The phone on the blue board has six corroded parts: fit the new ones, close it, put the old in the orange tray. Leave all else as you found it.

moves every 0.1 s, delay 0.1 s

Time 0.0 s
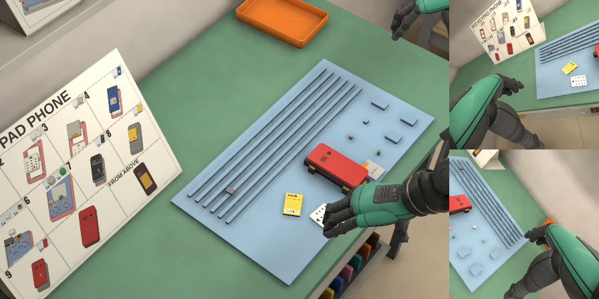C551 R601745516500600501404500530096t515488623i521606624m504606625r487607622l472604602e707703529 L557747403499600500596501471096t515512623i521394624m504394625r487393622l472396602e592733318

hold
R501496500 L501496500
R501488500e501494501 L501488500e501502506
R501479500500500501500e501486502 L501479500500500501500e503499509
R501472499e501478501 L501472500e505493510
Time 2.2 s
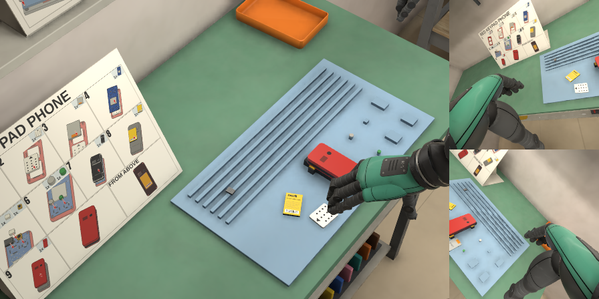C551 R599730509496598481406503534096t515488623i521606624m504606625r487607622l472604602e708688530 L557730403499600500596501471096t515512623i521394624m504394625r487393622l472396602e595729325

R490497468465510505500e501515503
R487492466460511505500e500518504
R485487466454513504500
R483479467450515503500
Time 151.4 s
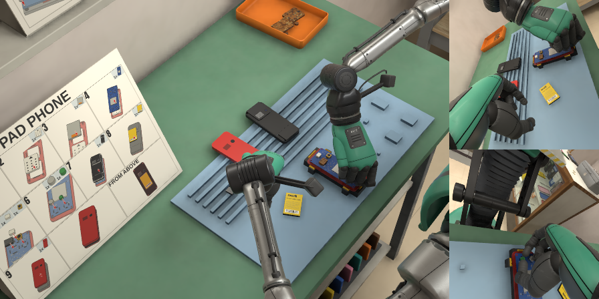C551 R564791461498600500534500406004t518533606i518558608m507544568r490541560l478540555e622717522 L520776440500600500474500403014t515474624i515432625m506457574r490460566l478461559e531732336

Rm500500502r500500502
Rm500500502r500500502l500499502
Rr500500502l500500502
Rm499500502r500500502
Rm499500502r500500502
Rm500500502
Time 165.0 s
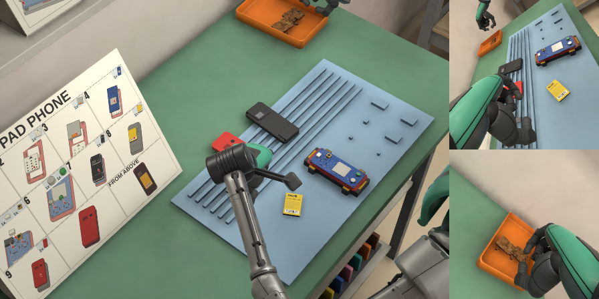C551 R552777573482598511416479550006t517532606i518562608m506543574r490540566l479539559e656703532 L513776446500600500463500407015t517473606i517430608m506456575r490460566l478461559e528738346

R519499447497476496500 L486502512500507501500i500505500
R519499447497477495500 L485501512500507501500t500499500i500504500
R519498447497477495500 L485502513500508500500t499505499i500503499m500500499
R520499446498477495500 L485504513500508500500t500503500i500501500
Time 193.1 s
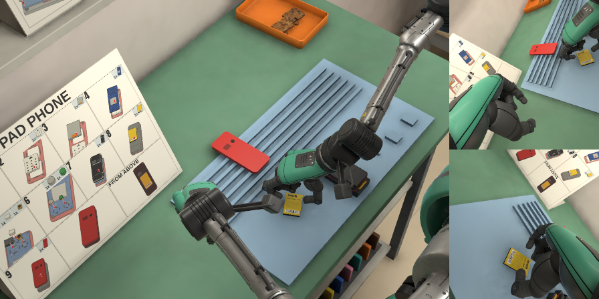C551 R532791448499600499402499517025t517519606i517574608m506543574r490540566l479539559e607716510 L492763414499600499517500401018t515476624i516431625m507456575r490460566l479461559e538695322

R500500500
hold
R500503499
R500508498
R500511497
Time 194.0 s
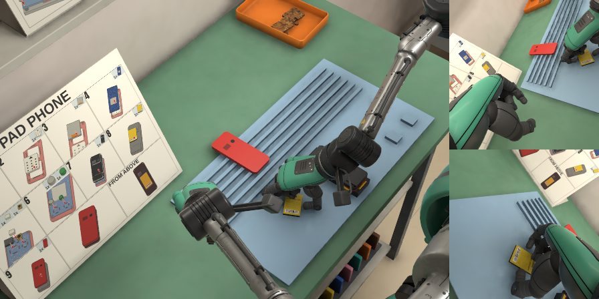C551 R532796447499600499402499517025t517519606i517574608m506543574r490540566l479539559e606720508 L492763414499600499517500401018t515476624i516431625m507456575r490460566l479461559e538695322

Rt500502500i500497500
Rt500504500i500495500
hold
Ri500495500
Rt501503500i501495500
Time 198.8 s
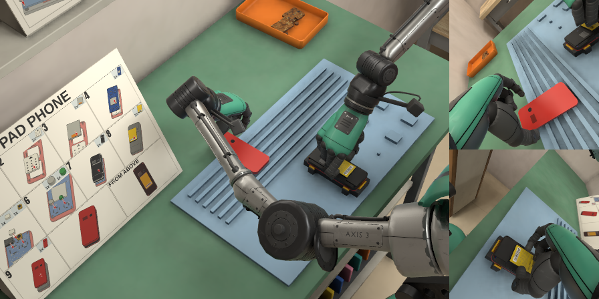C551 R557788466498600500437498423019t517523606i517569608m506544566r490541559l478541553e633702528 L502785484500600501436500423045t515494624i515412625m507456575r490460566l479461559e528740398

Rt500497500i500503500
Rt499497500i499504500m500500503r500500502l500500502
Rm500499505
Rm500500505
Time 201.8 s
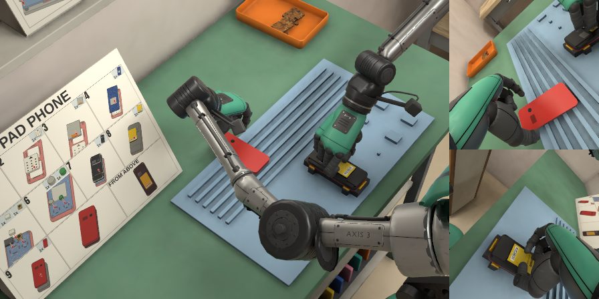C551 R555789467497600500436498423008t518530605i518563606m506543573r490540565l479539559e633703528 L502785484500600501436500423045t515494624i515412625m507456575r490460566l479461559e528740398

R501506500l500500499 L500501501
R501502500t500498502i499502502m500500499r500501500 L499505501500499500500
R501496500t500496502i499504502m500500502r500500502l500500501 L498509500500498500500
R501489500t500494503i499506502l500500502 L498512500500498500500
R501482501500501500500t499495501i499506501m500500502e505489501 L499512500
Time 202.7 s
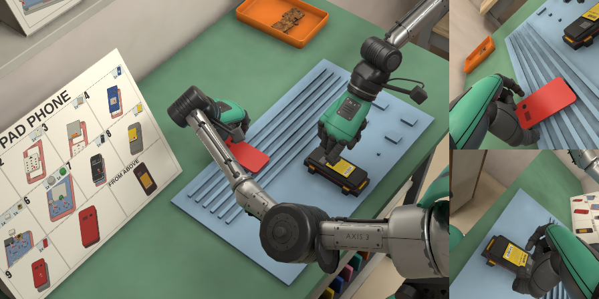C551 R558780473497600500432498427017t517524607i517570608m506543574r490540566l478539560e644697530 L501791484500600501438500422045t515494624i515412625m507456575r490460566l479461559e529743398

R524493545500514500500
R523493546500515500500
R523494545500514499500 L500500500
R522494544500513499500
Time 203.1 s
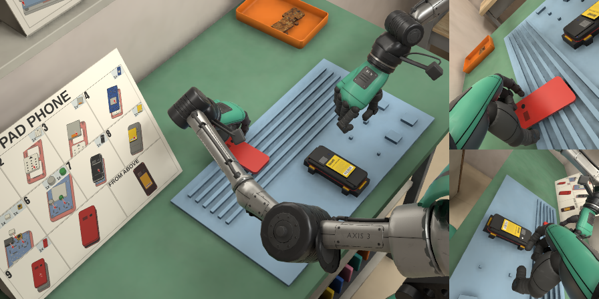C551 R568777491496600500419497442017t517524606i517570608m506543574r490540566l478539560e664698532 L502791484500600501438500422045t515494624i515412625m507456575r490460566l479461559e529743398

R520496539500512499500
R516496532500510500500
R512497523500507500500
R508497516501505500500
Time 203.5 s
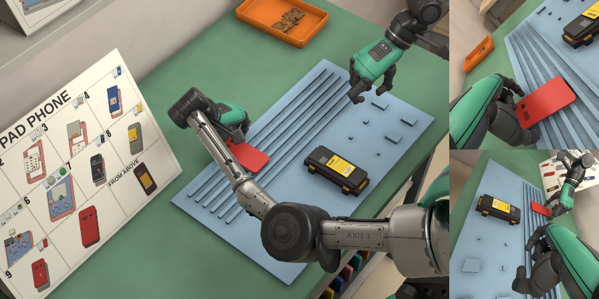C551 R575775506497600500411497455017t517524606i517570608m506543574r490540566l478539560e677701530 L502792484500600501438500422045t515494624i515412625m507456575r490460566l479461559e529743398

R504499508
hold
R500500500500500499500
Lt500493500i500506500
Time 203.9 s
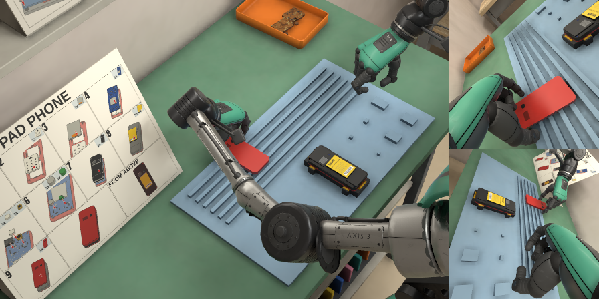C551 R577775509497600501409497458017t517524606i517570608m506543574r490540566l478539560e678701530 L502792484500600501438500422045t515494624i515412625m507456575r490460566l479461559e529743398

hold
Li500506500
Lt500496500i499506500
Lt500497500
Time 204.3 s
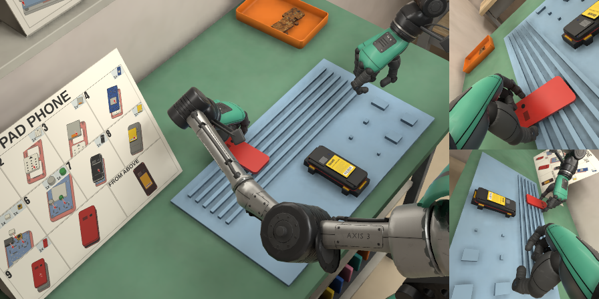C551 R577775509498600500409498458017t517524606i517570608m506543574r490540566l478539560e678701530 L502792484500600501438500422035t515488624i515419625m507456575r490460566l479461559e529743398

Lt500497500i500505500
Li501503500
Lt501491499i502509499m500500497r500500498l500500498
Lt501484498i501515498r500500497
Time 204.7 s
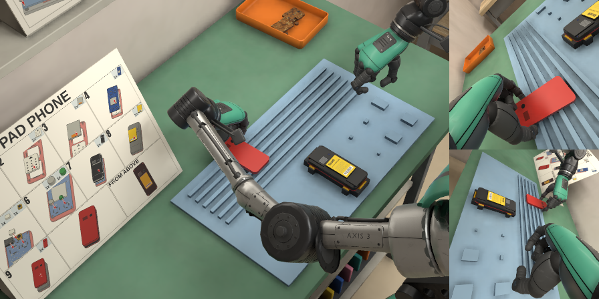C551 R577775509498600500409498458017t517524606i517570608m506543574r490540566l478539560e678701530 L501792484500600501438500422033t515487624i515421625m507456575r490460566l479461559e529743398

Lt501483498i501516498m500500497l501500497
L500498500t501482497i501518497m500500497r500500497
L500495500m500500497r500500497l501499498
L500492500i502518497m500500497l501499498
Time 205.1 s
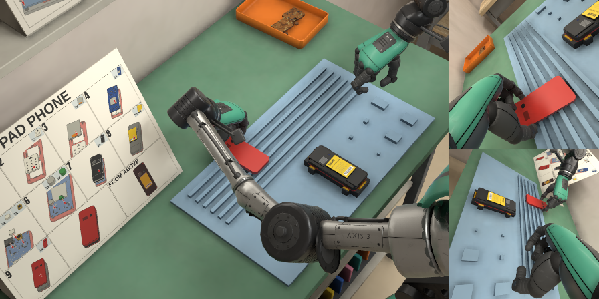C551 R577775509498600500409498458017t517524606i517570608m506543574r490540566l478539560e678701530 L502791484500600501438500422031t515485624i515423625m507456570r490460562l479461556e529743398

L500491500m500500497r500500497l500500498
L500491500m500500497l500500498
L500491500
L500493500m500500497r500499497l500499498
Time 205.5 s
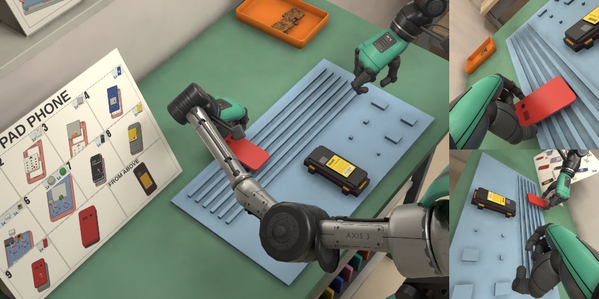C551 R577775509498600500409498458017t517524606i517570608m506543574r490540566l478539560e678701530 L501788484500600501438500422031t515485624i515423625m507456566r490460559l479460554e528742397

hold
hold
Lm500499498r500499499l500499499
hold
L500499499
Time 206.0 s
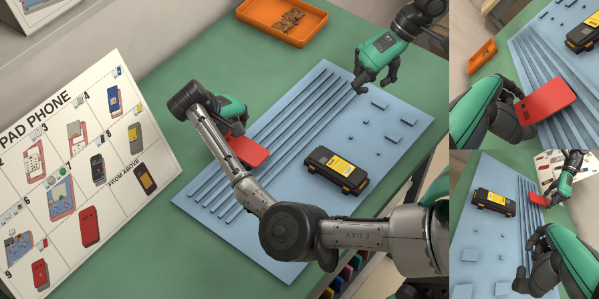C551 R577775509498600500409498458017t517524606i517570608m506543574r490540566l478539560e678701530 L501787484500600501438500422031t515485624i515423625m507455563r490459557l478459551e528741397

L500493500r499499499
L502487499
L509481498
L518480495
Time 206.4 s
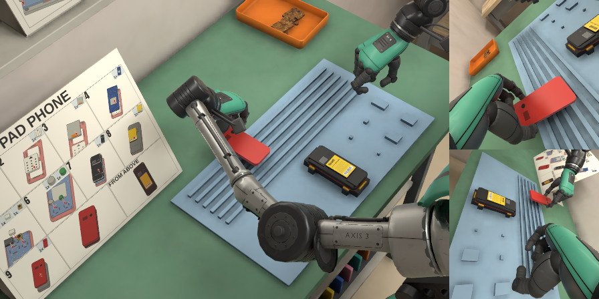C551 R577775509498600500409498458017t517524606i517570608m506543574r490540566l478539560e678701530 L503782484500600501438500422031t515485624i515423625m507455563r490458556l478458551e527741396

L532483492499500499500e498507479
L543489489e500511475
L550495487499501498500e503514474
L551498487
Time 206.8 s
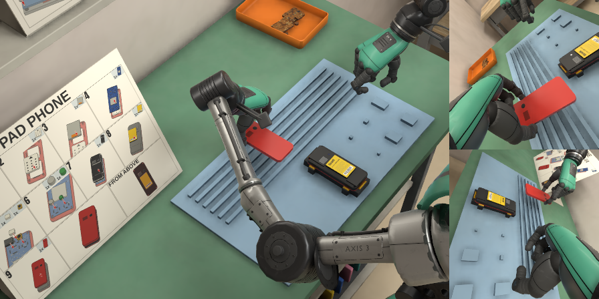C551 R577775509498600500409498458017t517524606i517570608m506543574r490540566l478539560e678701530 L518777480500600500438500422031t515485624i515423625m507455563r490458556l478458551e527745387

L551500487500502498500
L551500488
L549501488
L546502489
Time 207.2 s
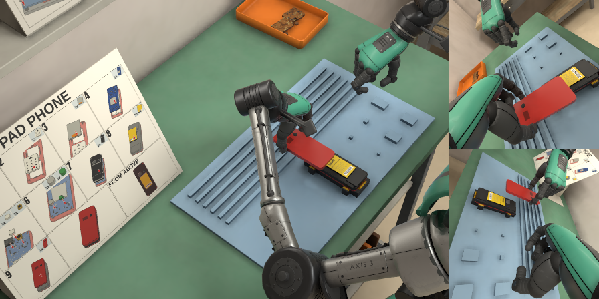C551 R577775509498600500409498458017t517524606i517570608m506543574r490540566l478539560e678701530 L538777476501600500436501423031t515485624i515423625m507455563r490458556l478458551e530750379

L539506490499501499500
L531509492
L518512496
L507512498
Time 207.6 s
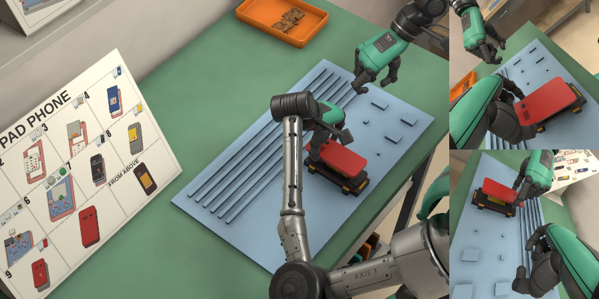C551 R577775509498600500409498458017t517524606i517570608m506543574r490540566l478539560e678701530 L551781472501600499436500423031t515485624i515423625m507455563r490458556l478458551e532754376

L500508500500500499500
hold
L500500500
hold
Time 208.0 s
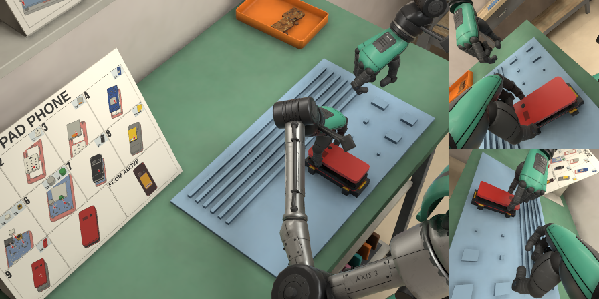C551 R577775509498600500409498458017t517524606i517570608m506543574r490540566l478539560e678701530 L551783472502600499436501423031t515485624i515423625m507455563r490458556l478458551e533754375

hold
L500504500
L499508499
L500510499
L500508499t500487498i502514498r500499500
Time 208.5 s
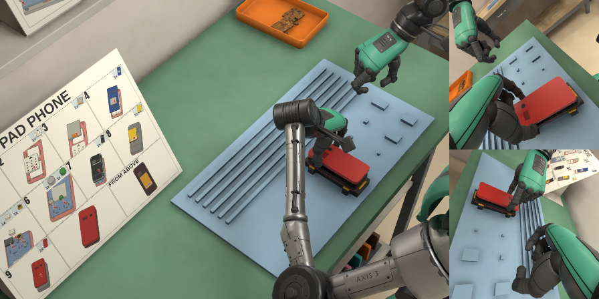C551 R577775509498600500409498458017t517524606i517570608m506543574r490540566l478539560e678701530 L551785472502600499436501423031t515485624i515423625m507455563r490458556l478458551e533755375

L500505500t500496500i501505500
L500502500t500501500i500499500r500501500
Lt500501500i499499500r500501500
Lt500502500i499498500
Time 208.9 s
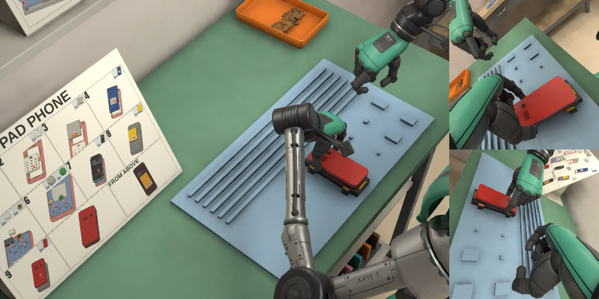C551 R577775509498600500409498458017t517524606i517570608m506543574r490540566l478539560e678701530 L551787472502600499436501423034t515487624i515421625m507455563r490458556l478458551e534755375

Lt500502500i500498500
Lt500505500i500494500m500500502r500500501l500501501
Lm500501506r500502503l500502504
Li500496500m500502507r500501506l500501503
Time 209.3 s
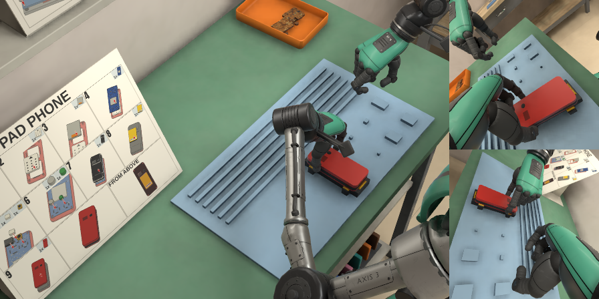C551 R577775509498600500409498458017t517524606i517570608m506543574r490540566l478539560e678701530 L551787472502600499436501423039t515490624i515417625m507455564r490459557l478459552e534755374

Lm500501507r500501504l501501505
Lm500500506r500500503
Lr500500502l501501504
Lr500500502
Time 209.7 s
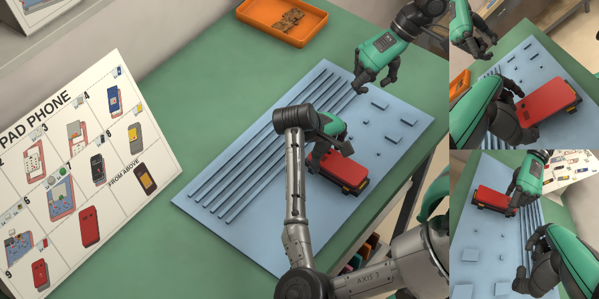C551 R577775509498600500409498458017t517524606i517570608m506543574r490540566l478539560e678701530 L551787472502600499436501423042t515492624i515415625m507457573r490460562l479461557e534755374

Lr500500502
Lr500500502l500500501
Lr500500502
L500497500m500500501
L500492500
L501489499t500494500i500505500
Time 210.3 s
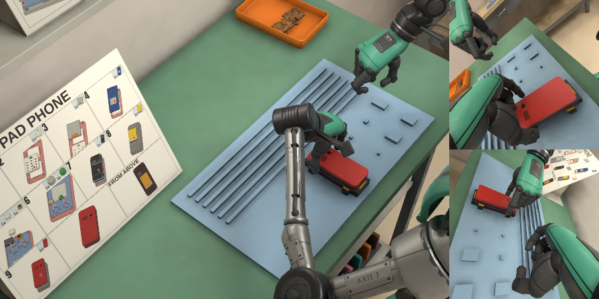C551 R577775509498600500409498458017t517524606i517570608m506543574r490540566l478539560e678701530 L551786472502600499436501423042t515492624i515415625m507457574r490460566l479461559e534755375

L502490498500500501500t500489500i500511500
L503494497t500488500i500512500
L504497496500500501500t500490500i500512500
L504499496t500491500i500506500
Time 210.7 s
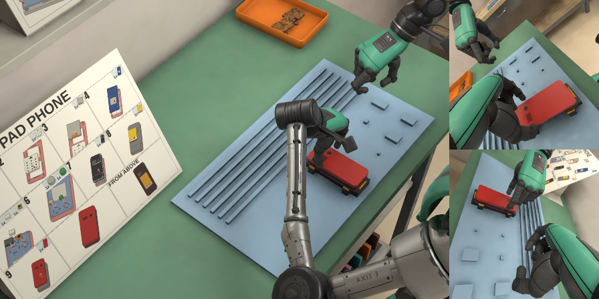C551 R577775509498600500409498458017t517524606i517570608m506543574r490540566l478539560e678701530 L552783471501600499436500423026t515482624i515425626m507457574r490460566l479461559e533755374

L504499496500500501500t500492500i500506500
L504500496t500501500
L505500496t500501500i500505500m500500498r500500499l500500499
L505500496500500501500t500498500i500502500m499500500r500500501l501500500
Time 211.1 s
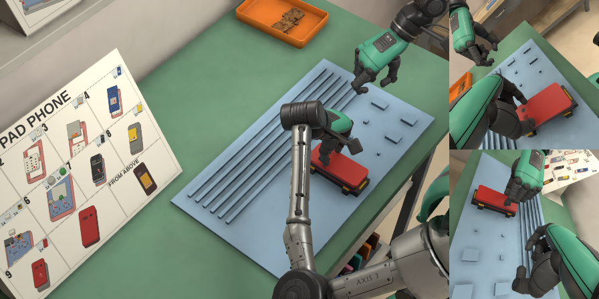C551 R577775509498600500409498458017t517524606i517570608m506543574r490540566l478539560e678701530 L553783470500600499436500423017t515476624i515432626m507457574r490460566l479461559e533755373

L504499497t500497499i500502499m500500499r500500499
L504500497t500498500m500500501r500500501l500500501
L504500497t500499500i500502500
L504500497500500501500t500499500m500500499r500500499l500500499
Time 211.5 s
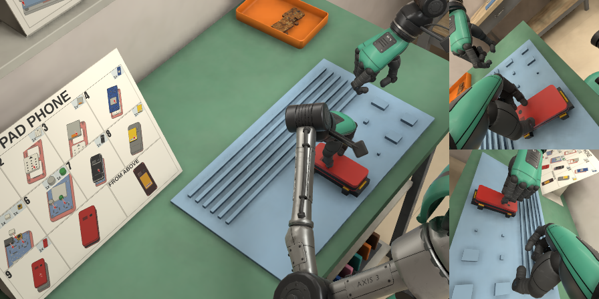C551 R577775509498600500409498458017t517524606i517570608m506543574r490540566l478539560e678701530 L555783469499600499436499423013t515474624i515435625m507457574r490460566l479461560e533755372

L502499497m500500498
L502499498t500499500i500499500m500500501r500499500l501500500
Lr500500501l500500501
hold
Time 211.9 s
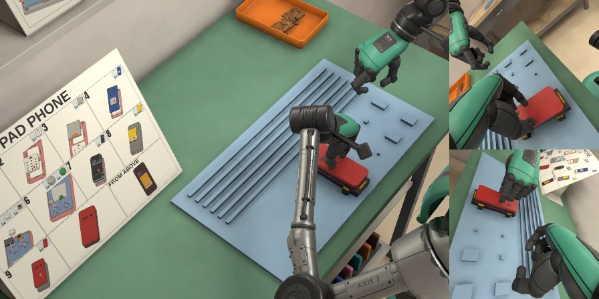C551 R577775509498600500409498458017t517524606i517570608m506543574r490540566l478539560e678701530 L556783468498600499436499423012t515473624i515435625m507457574r490460565l479461559e533755371

L500500500
Lt500496500i500504500
Lt500498500i500502500m500500499r500500499l500500499
Li500502500r500499500l501500500
Lt500499500i500502500
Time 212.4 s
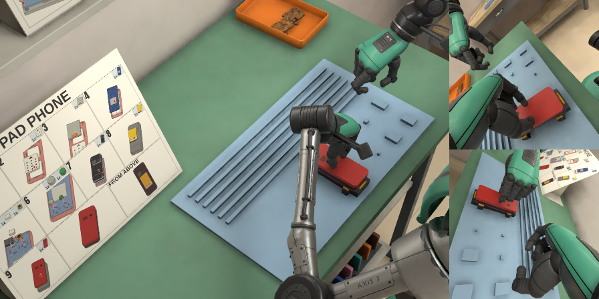C551 R577775509498600500409498458017t517524606i517570608m506543574r490540566l478539560e678701530 L556783468498600499436499423009t515470624i515437626m507457574r490459566l479461560e533755371

Lm500500499r500500499l500500499
Lt499500500i500501500m500500501r500501500l499500500
L500501500t500498500i500502500m500500499r500500499l500500499
L500504500i500499500m500500501r500500501l500500501
L500507500i500499500
L500507499i500499500
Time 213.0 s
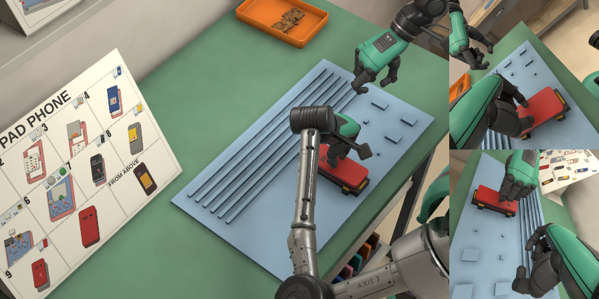C551 R577775509498600500409498458017t517524606i517570608m506543574r490540566l478539560e678701530 L556784468498600500436499423006t515468624i515439625m507457574r490460566l478461559e534755371

L500509499
L500512499
L500513499
hold
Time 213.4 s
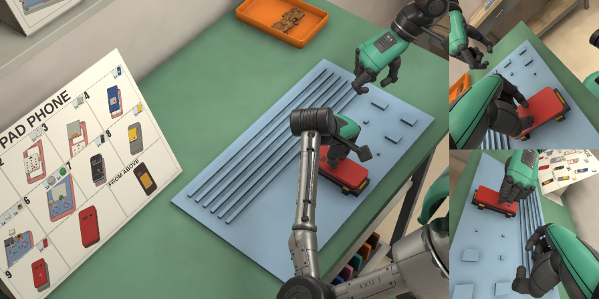C551 R577775509497600501409498458017t517524606i517570608m506543574r490540566l478539560e678701530 L556784468498600501436499423006t515469624i516440625m507457574r490460566l478461560e534755371

L499512499i500497501
hold
Li499497501
Rt500497500i500503500 Lt500502501i499492501
R498500501t498492501i499508500 L499507499t499505501i498489501
Rt498491502i498509501 L499501499t500506501i499488501
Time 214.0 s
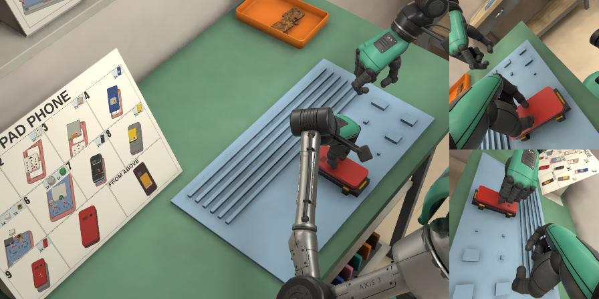C551 R577775509497600501409498458020t517523606i517571608m506543574r490540566l478539560e678701530 L556784468498600500436499423006t515469624i516439625m507457574r490460566l478461560e534755371

R498500501 L500495499499500500500t500508500i499488501
L499488499t500508500i499490501
L494482495500498500500t500502500i500499500
L487480490500496500500t500503500i500501500
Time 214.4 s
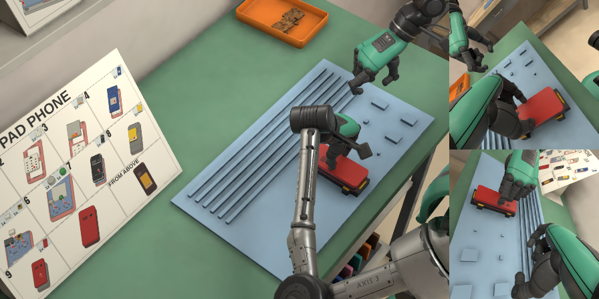C551 R576775509498600500409498458031t515515608i516579609m506543574r490540566l478539560e678701530 L556781468498600499436498423019t515476624i515427626m507457575r490460566l478461560e533754371

L475485481500491500500t500507500i500496500
L465492474500488499500t500510500i500493500
L458497468500486499500t500508500
L457499467501485499500t500504500
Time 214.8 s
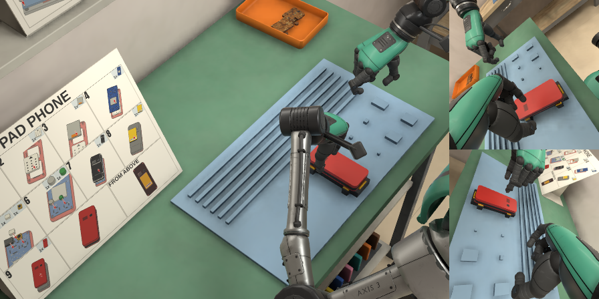C551 R576775509497600500409498458031t515515608i516579609m506543574r490540566l478539560e678701530 L545776459499600499446499416029t515483625i515423626m507457574r490460566l478461560e531749358

L457499467501485500500
L458500469500485500500
L463499472500487500500
L469500477500489500500
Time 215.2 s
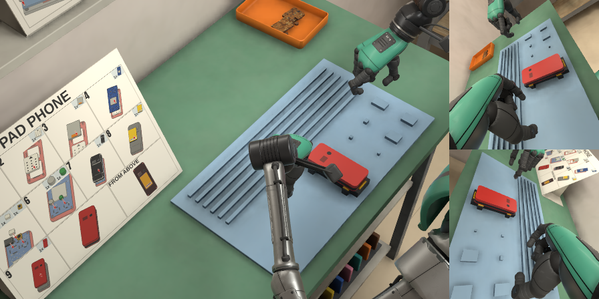C551 R576775509497600500409498458031t515515608i516579609m506543574r490540566l478539560e678701530 L528776446499600500465500406032t515486624i515421626m507457574r490460566l478461560e532742342

L477500483500493500500
L485500489500495500500
L493500494
hold
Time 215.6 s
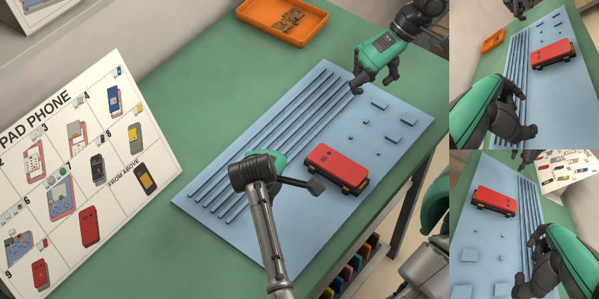C551 R576775509498600500409498458031t515515608i516579609m506543574r490540566l478539560e678701530 L520775440500600501474501403032t515486625i515421626m507457574r490460566l478461560e533737337

hold
L500500500
hold
hold
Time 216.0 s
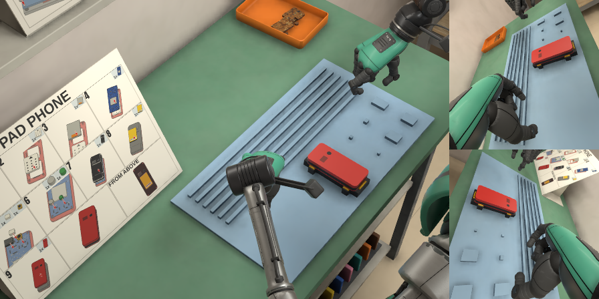C551 R576775509498600500409498458031t515515608i516579609m506543574r490540566l478539560e678701530 L520776440499600501474501403032t515486625i515421626m507457574r490460566l478461560e533737337

hold
R500500500
hold
hold
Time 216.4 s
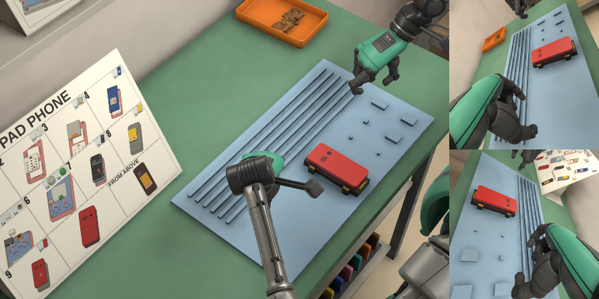C551 R576775509498600500409498458031t515515608i516579609m506543574r490540566l478539560e678701530 L520776440499600501474501403032t515486624i515421626m507457574r490460566l478461560e533737337

done
